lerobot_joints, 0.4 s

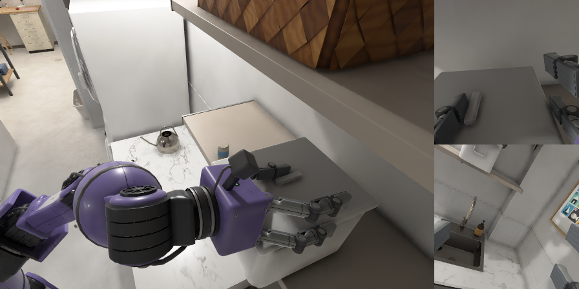R joints 47 76 72 134 -70 92 17, 298 -270 20, 83 55 -8, 55 -78 28, 128. L joints 145 44 -83 37 -140 83 62, 783 288 183, 72 66 -21, 70 -70 15, 100. Torso joints 493. Camera 733 18 476, -26 72 -65, 94 35 1
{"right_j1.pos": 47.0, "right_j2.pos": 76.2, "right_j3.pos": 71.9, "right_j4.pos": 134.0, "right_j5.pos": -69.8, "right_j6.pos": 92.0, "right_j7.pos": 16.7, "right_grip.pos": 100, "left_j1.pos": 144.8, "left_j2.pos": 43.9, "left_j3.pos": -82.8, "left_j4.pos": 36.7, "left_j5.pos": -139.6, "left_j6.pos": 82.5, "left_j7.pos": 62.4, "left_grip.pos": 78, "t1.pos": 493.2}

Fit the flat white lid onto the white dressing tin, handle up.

{"right_j1.pos": 47.0, "right_j2.pos": 76.1, "right_j3.pos": 71.9, "right_j4.pos": 134.0, "right_j5.pos": -69.9, "right_j6.pos": 92.0, "right_j7.pos": 16.7, "right_grip.pos": 100, "left_j1.pos": 144.7, "left_j2.pos": 44.2, "left_j3.pos": -82.9, "left_j4.pos": 37.5, "left_j5.pos": -139.7, "left_j6.pos": 82.7, "left_j7.pos": 62.7, "left_grip.pos": 91, "t1.pos": 493.2}
